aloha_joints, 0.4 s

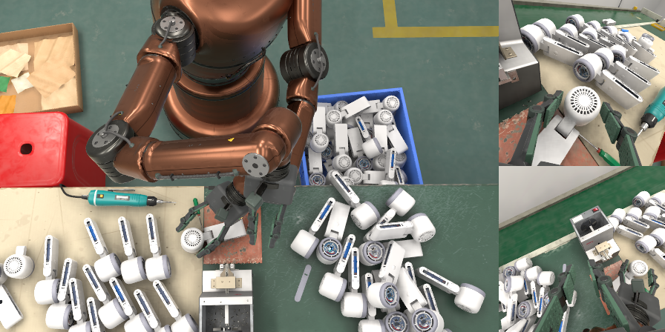R joints 118 86 -63 90 -107 114 77, 665 -445 282, 34 -45 -83, -82 -57 -3, 27. L joints 104 -21 -36 28 -100 55 -42, 518 -547 44, -11 -78 -61, -99 10 6, 75. Torso joints 136. Camera 759 -573 1293, -21 21 -96, 71 70 -1
[1.809, -0.371, -0.637, 0.487, -1.744, 0.962, -0.725, 0.55, 2.053, 1.500, -1.094, 1.573, -1.863, 1.988, 1.341, 0.20, 0.136]

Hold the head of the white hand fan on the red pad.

[1.814, -0.374, -0.634, 0.477, -1.741, 0.963, -0.729, 0.15, 2.053, 1.499, -1.094, 1.573, -1.863, 1.988, 1.341, 0.20, 0.136]
